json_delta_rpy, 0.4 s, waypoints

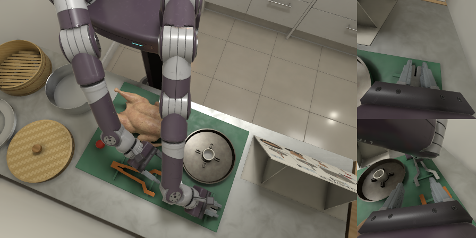R 500 310 97, 17 82 -55, 98 -20 0, 66. L 548 541 31, 0 79 -62, 100 -1 -1, 25. Base. Camera 557 376 891, -31 -10 -94, -38 93 2

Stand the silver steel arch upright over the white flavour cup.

{"right": {"position": {"x": 0.2, "y": 0.1, "z": -0.1}}, "left": {"position": {"x": 0.5, "y": -33.3, "z": 99.7}, "rotation": {"roll": -9.6, "pitch": 0.2, "yaw": 0.1}, "grip": 0.22}, "base": {"forward": 0.1, "left": -0.1, "turn_left": 0.0}}
